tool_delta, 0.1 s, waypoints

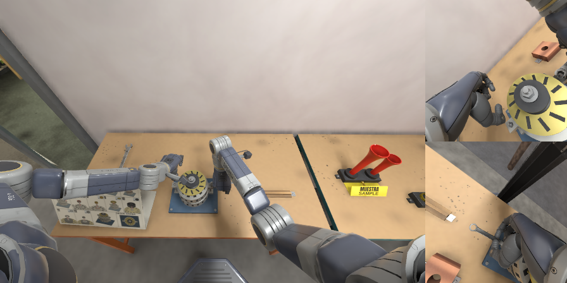R 62 719 350, 8 94 34, 1 34 -94, 0, tips 18 35 107, 19 55 108, 6 45 63, -10 43 56, -22 42 51. L -152 671 390, 3 99 13, -25 14 -96, 20, tips 17 -22 107, 17 -71 108, 6 -43 74, -10 -40 66, -22 -39 59. Base. Head 0 50. Camera 837, 0 77 64, 100 0 0

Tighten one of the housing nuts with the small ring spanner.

R498500499501500501501t501508495i501496498m500500501r500500500l501499502 L500500500500500500501t500500500i500500500m500499499r500500500l500500499 B500500500
